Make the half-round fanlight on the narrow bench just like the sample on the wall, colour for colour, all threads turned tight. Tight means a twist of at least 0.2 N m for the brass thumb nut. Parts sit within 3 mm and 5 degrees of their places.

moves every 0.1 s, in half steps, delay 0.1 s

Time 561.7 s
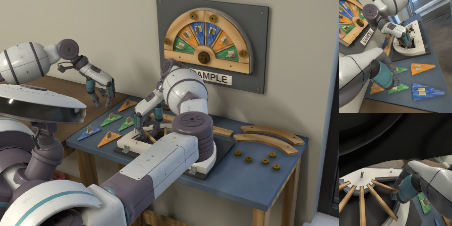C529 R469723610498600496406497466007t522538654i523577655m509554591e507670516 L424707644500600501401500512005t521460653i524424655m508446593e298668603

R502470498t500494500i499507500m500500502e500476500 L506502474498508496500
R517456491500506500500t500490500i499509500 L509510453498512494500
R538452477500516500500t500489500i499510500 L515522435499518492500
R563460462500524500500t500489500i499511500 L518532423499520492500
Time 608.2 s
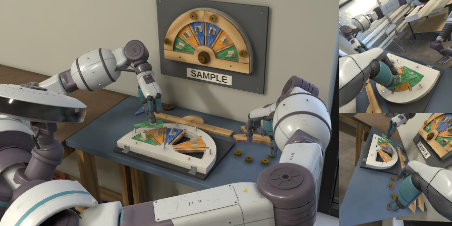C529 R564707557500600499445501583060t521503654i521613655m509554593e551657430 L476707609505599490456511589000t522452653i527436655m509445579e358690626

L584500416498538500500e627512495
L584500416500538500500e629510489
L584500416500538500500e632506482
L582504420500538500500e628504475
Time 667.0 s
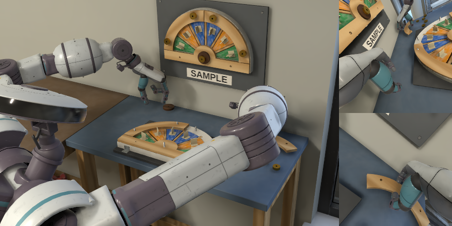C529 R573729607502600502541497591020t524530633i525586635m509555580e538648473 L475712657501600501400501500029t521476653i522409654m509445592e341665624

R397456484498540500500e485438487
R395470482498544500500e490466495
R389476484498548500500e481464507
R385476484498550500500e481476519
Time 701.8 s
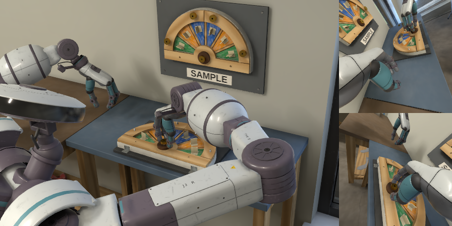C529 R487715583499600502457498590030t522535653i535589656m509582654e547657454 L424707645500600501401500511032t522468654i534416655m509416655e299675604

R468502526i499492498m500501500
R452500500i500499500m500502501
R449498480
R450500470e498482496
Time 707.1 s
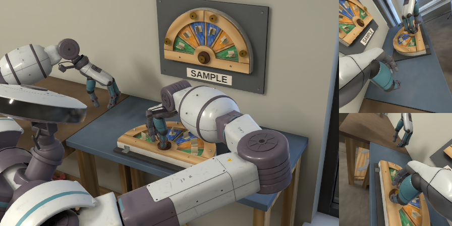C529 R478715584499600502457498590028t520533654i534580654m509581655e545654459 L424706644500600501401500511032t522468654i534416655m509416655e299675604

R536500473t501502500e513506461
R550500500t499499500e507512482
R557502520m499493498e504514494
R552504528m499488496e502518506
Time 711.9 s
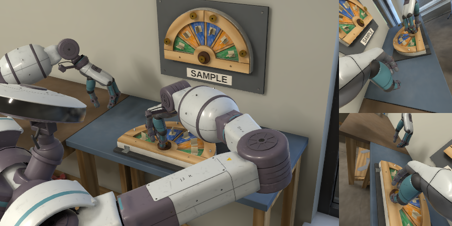C529 R478715583499600502457498590027t521534653i534580655m509581654e545653459 L424706644500600501401500511032t522468654i534416655m509416655e299675604

R540500479t500501500e510504467
R550502504m500499500e507516486
R559502522m499493499e502512500
R550508524t499499500m499490498
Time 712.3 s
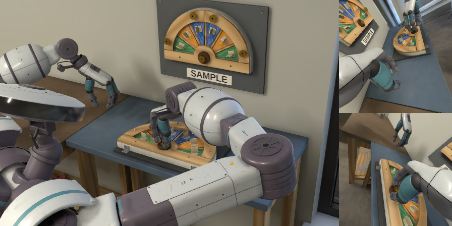C529 R484713581499600503457497590028t522536653i534581655m510588656e546653453 L424706644500600501401500511032t522468654i534416655m509416655e299675604

R515506515m499493499
R485506507t499502500i499499500m500498500
R472502502t500503499i499499500
R474500500t500507498i500498499m500499499
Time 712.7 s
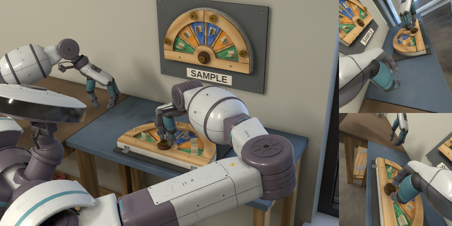C529 R486713583499600502458497590022t521536653i533580654m509579654e546654454 L425706644500600501401500511032t522468654i534416655m509416655e299675604

R486498501t501510497i500496499m500496498
Rt501510498i500495499m500495499
Rm500497499
Rt499491502i500502501m500502501
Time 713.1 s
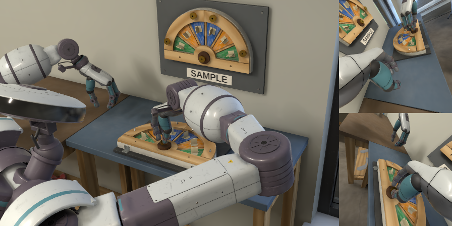C529 R483713584499600502457498590009t522547651i533576653m509577654e545653456 L424706644500600501401500511032t522468654i534416655m509416655e299675604

Rt499490503
hold
hold
Rt500499500
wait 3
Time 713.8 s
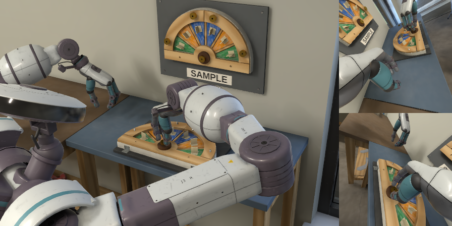C529 R484713583499600502457498590020t521538653i533578654m509579654e545653456 L424706644500600501401500511032t522468654i534416655m509416655e299675604

R500500502
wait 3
Rt500503500i500499500m500498500
R502502500t500505500i500496500m500495500
Rt500505500
Rt500505500i500496500m500495500
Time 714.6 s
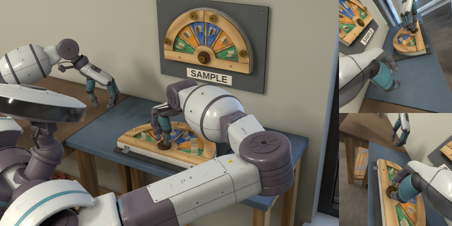C529 R484713584499600502457498590016t522540653i533577654m509576654e545653456 L424706644500600501401500511032t522468654i534416655m509416655e299675604

Rt500499500i500496500m500500499
Ri500496500m500500499
Ri500495500
Ri500495500
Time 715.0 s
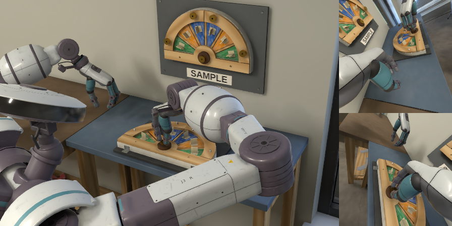C529 R484713584499600502457498590012t522541653i533572655m509575654e545653456 L424706644500600501401500511032t522468654i534416655m509416655e299675604

Ri500494500
Rt500501499i500498499
Rt501512497i499495498m500495499
Rt502522493i498490496m499490496
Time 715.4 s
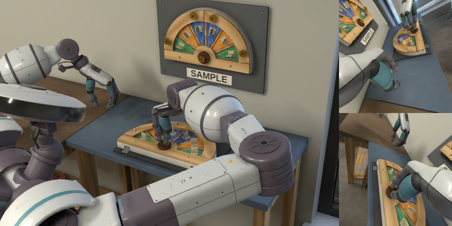C529 R484713584499600502457498590010t522541653i534568655m509575654e545653456 L424706644500600501401500511032t522468654i534416655m509416655e299675604

Rt503526490i497487494m499487494
R502502498500504500500
R502502498500516500500i497488495
R500502498500532500500e492458495
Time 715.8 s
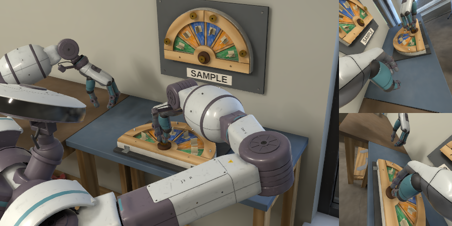C529 R484713584499600502458498591002t522549651i534567654m509574654e545653456 L424706644500600501401500511032t522468654i534416655m509416655e299675604

R500504498498540500500
R502504498498542500500
R502504498500542500500
R502504498500544500500
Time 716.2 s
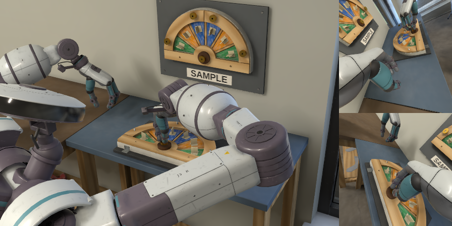C529 R483713584499600502482498598000t519549651i534566654m509575654e544646456 L424706644500600501401500511032t522468654i534416655m509416655e299675604

R502504498498544500500e487472515
R502504498498542500500
R502504498498542498500
R504504498498540498500e484478525
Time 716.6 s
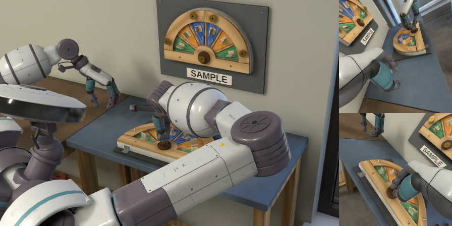C529 R483713584500600503511498599000t517550651i534565654m509575654e542641458 L424707644500600501401500511032t522468654i534416655m509416655e299675604

R504504498498528498500
hold
R504504496498504500500
hold
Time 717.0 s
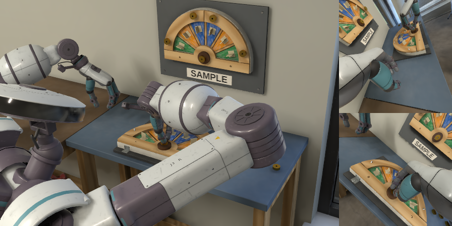C529 R483713584501600503529497596000t516550651i534564653m509575654e540638462 L424706644500600501401500511032t522468654i534416655m509416655e299675604

hold
hold
R504504496498518500500
R504504496498534500500e484484525
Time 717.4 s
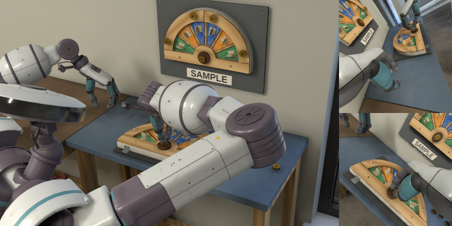C529 R483713584501600503530497595000t516550651i534564653m509575654e540638462 L424706644500600501401500511032t522468654i534416655m509416655e299675604

R504504498498542500500
R504504498498544500500
R504504496496544500500e475482540
R502504496496544500500
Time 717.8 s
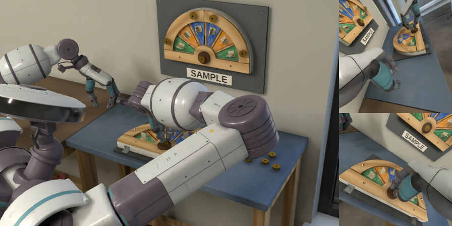C529 R483713584501600503555497583000t516550650i534564653m509576654e537635467 L424706644500600501401500511032t522468654i534416655m509416655e299675604

R502504496498544500500e471478540
R502504496498542500500
R504504494498528500500
hold
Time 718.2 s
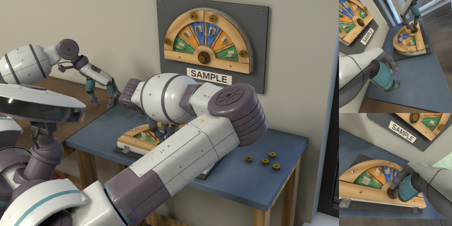C529 R483713585501600502576497565000t515551650i534563653m509576655e531632475 L424707645500600501401500511032t522468654i534416655m509416655e299675604

R504504494
R504504494498504500500
hold
hold
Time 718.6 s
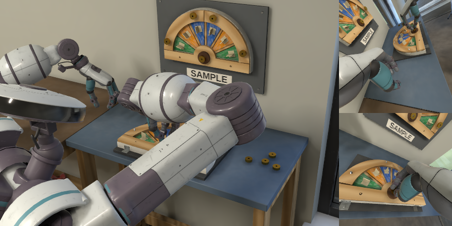C529 R483713585502600502577497563000t514551650i534563653m509577655e530631476 L424706644500600501401500511032t522468654i534416655m509416655e299675604

R500500498500500500500
hold
hold
R502500498
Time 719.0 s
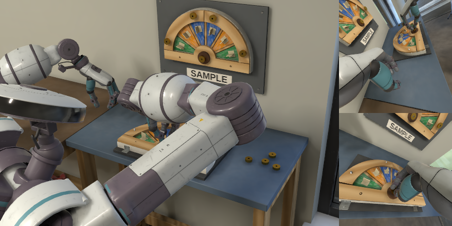C529 R483713585502600502577497564000t514551650i534563653m509576655e530631476 L424706644500600501401500511032t522468654i534416655m509416655e299675604

R500500500500500500500
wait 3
Rt510519493
Rt509516495i498494497m499487495
Rt508505499i500502499m500492497
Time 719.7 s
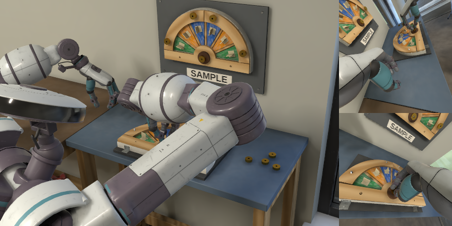C529 R483713585502600502577497564000t514551650i533563653m509576655e530631476 L424706644500600501401500511032t522468654i534416655m509416655e299675604

Rt507493502i501510501m500498499
Rt506489503i502512502m500500499
Rt504489503i500511502
Ri499503501m500499500
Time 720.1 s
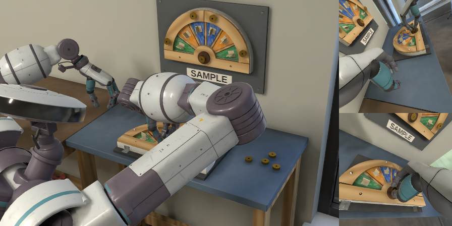C529 R483713585502600502577497564011t521544653i535574654m509576654e530631476 L424706644500600501401500511032t522468654i534416655m509416655e299675604

R504490496498500500500t501493500i499503500m500502500
R515476493498498500500t500494500i500506500m500506501
R543472489498482500500t499494499i500508500m500509500
R575482485500462500500m500506500e549516411
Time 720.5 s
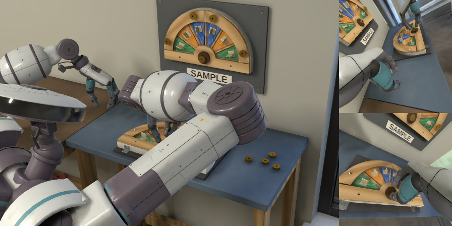C529 R484710584502600501576498565025t522535654i534580655m509581655e531630475 L424706644500600501401500511032t522468654i534416655m509416655e299675604

R606498482500446502500t500498500m500502500e560532386
R620510479500438502500e561548378
R620512479502438500500e552554386
R612514480502440500500e537542404
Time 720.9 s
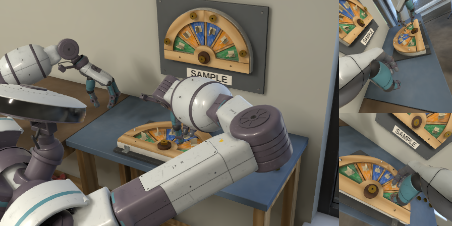C529 R505709580501600500546499589032t521532653i534584655m509584655e541635455 L424706644500600501401500511032t522468654i534416655m509416655e299675604

R603512483502444502500e528538420
R599512485502446502500e522544441
R595514485502450502500
R597510485502450500500e522582468
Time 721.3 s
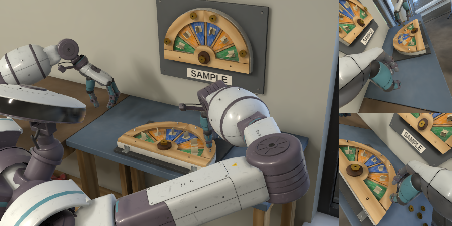C529 R526712577501600501508499600032t521532653i534584655m509584655e547644439 L424706644500600501401500511032t522468654i534416655m509416655e299675604

R597512483502450500500e521610482 Le500500500
R597514483502450502500e516622497
R595516485502452502500e507604515
R585532484500456500500
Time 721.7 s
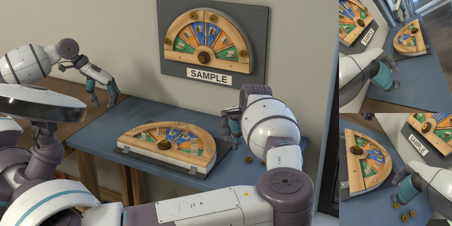C529 R545713574499600502473498596032t522532653i534584655m509584655e551663435 L424706644500600501401500511032t522468654i534416655m509416655e299675604

R563538491498466500500
R538540495498478500500
R518538497
R506526498
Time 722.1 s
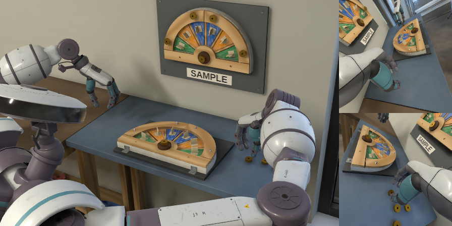C529 R557721571498600502453498588032t522532653i534584655m509584655e551676439 L424706644500600501401500511032t522468654i534416655m509416655e299676604

R500512500
hold
hold
hold
hold
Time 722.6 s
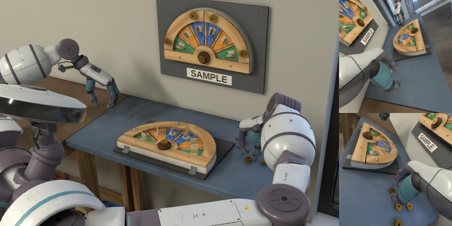C529 R557724571499600501453498588032t522532653i534584655m509584655e551678439 L424706644500600501401500511032t522468654i534416655m509416655e299675604

R498512502500498498500
R498522504498498498500
R498526502
R500520502
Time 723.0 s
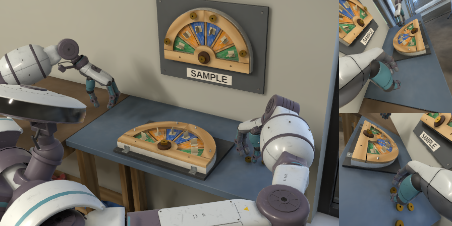C529 R557727572500600501452499588032t522532653i534584655m509584655e551679440 L424706644500600501401500511032t522468654i534416655m509416655e299676604

R500514500e500500498
R500510500
hold
hold
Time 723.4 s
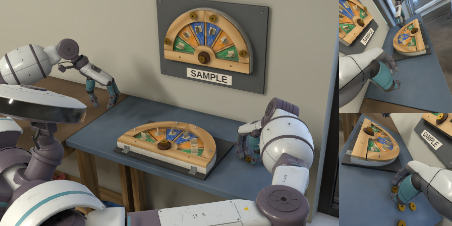C529 R557729572500600501452499588032t521532653i534584655m509584655e551680440 L424706644500600501401500511032t522468654i534416655m509416655e299676604

Rt500504500i500496500m500496500
Rt500506500i500495500m500495500
Ri500494500m500495500
Rt500506500i500494500m500495500
Rt500506500i500494500m500495500
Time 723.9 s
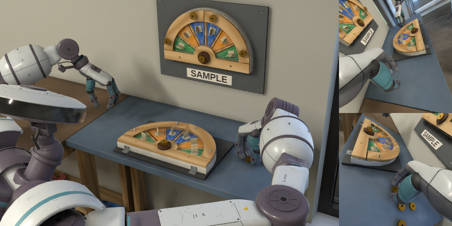C529 R557729572500600500452500588024t521535654i534579655m509580655e551679440 L424706644500600501401500511032t522468654i534416655m509416655e299676604

Rt500506500i500494500m500494500
Rt500504498i500498499m500499499
Rt501509497i499498498m500498498
Rt501514496i499496498m500496497
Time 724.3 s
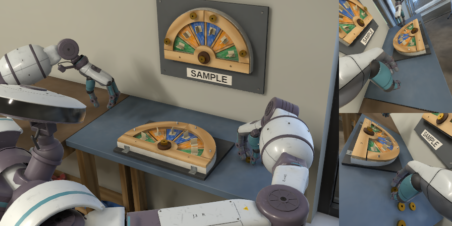C529 R557729572500600500452500588019t521536654i534574655m509576655e551679440 L424706644500600501401500511032t522468654i534416655m509416655e299676604

Rt501514497i499495499m500495498
hold
Ri499494498
hold
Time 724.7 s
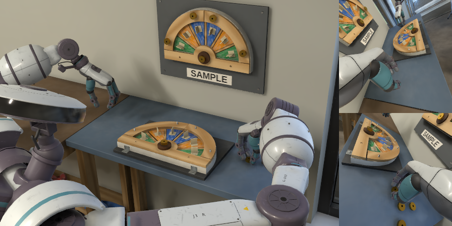C529 R557729572500600500452500588017t521538653i534575655m509576654e551679440 L424706644500600501401500511032t522468654i534416655m509416655e299676604

hold
R498484504
R491464509502496500500
R470448530502490500500
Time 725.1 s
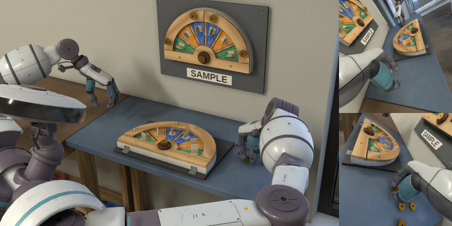C529 R556728572500600500452500588017t521538653i534575654m509576654e551679440 L424706644500600501401500511032t522468654i534416655m509416655e299676604

R446450548500482500500e490476559
R429460565498476500500e482478579
R423470573498474500500e476486586
R420478576500472500500e471490594
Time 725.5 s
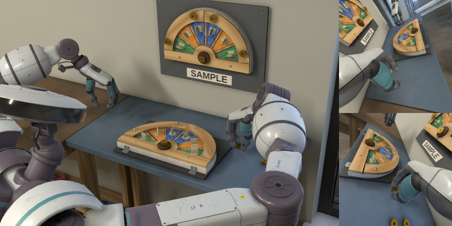C529 R547718581500600501442499582017t521538653i534575654m509576654e549675450 L424706644500600501401500511032t522468654i534416655m509416655e299676604

R420478576500472500500e467488600
R420480574500472500500e461490599
R418478574500474500500e457486599
R425480571500474500500e451488595
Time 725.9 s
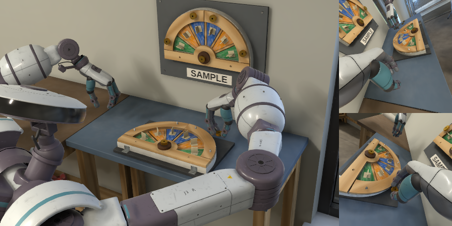C529 R531714596499600500427500569017t521538653i534575654m509576654e542673470 L424706644500600501401500511032t522468654i534416655m509416655e299675604

R431486563498478500500e449492589
R444494554500482500500e457492573
R455504541500486498500
R474514524500490498500
